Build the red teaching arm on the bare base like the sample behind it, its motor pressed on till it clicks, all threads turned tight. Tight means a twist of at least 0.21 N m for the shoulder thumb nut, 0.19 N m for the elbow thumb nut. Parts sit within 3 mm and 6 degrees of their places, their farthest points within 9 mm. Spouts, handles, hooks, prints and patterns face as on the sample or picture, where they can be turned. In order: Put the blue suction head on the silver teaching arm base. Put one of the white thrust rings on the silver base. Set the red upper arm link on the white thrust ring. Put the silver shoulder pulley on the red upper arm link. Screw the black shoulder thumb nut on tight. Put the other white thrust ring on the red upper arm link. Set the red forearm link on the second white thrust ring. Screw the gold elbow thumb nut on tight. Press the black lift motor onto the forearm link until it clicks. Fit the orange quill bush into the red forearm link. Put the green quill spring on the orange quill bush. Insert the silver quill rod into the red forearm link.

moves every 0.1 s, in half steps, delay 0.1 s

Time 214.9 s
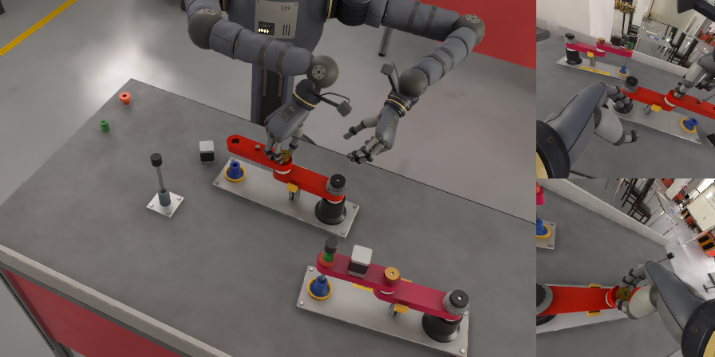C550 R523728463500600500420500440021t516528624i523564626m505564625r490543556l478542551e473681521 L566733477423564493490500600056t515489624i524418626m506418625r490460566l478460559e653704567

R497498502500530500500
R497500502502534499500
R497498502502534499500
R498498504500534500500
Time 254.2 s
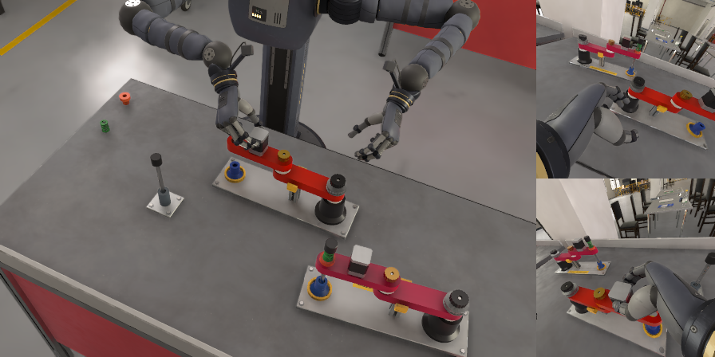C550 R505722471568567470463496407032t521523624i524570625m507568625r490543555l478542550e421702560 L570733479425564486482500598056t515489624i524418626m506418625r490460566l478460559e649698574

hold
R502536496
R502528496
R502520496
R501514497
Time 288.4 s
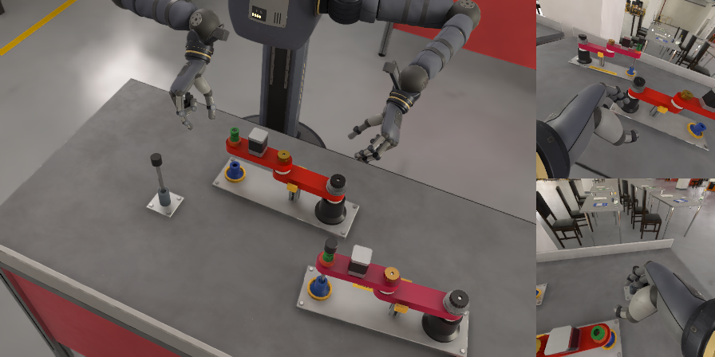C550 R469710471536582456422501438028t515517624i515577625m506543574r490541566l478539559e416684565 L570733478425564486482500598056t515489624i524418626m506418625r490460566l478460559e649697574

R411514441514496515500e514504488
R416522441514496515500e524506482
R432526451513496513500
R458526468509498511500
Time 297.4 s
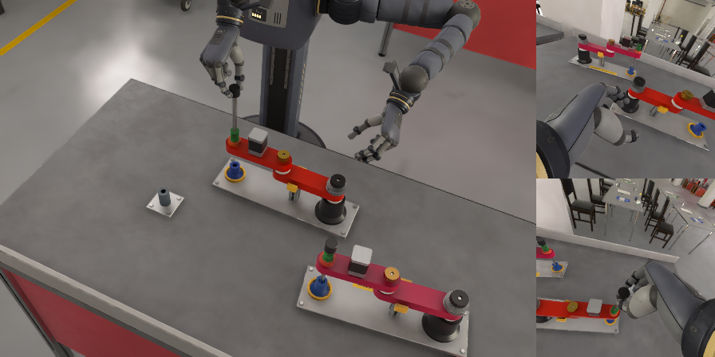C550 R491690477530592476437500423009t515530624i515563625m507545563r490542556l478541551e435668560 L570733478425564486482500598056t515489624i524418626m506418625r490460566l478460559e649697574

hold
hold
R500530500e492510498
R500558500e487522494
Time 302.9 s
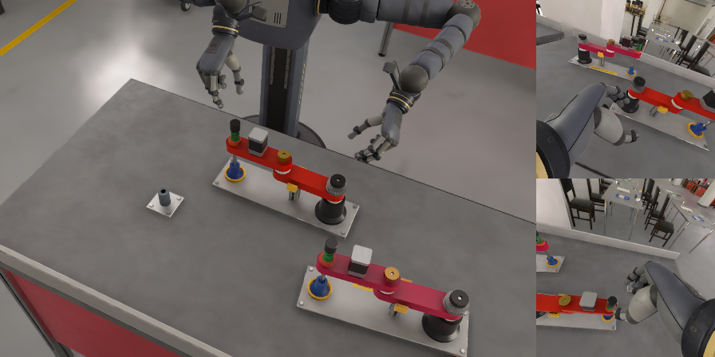C550 R489699480530592476437500423033t515514624i515579625m506543574r490540566l478539560e429671562 L570733478425564486482500598056t515489624i524418626m506418625r490460566l478460559e649697574

hold
hold
hold
hold
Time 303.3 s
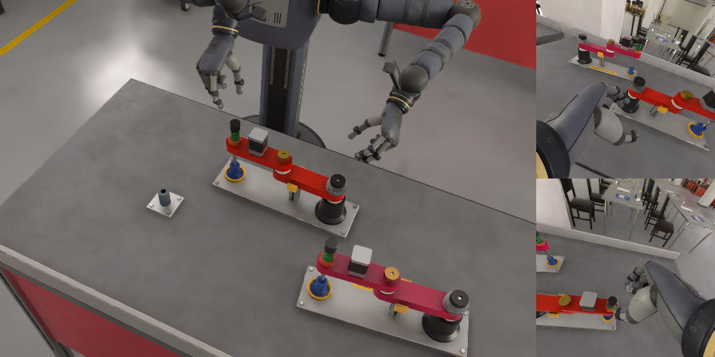C550 R489699480530592476437500423033t515514624i515579625m506543574r490540566l478539560e429671562 L570733478425564486482500598056t515489624i524418626m506418625r490460566l478460559e649697574

done
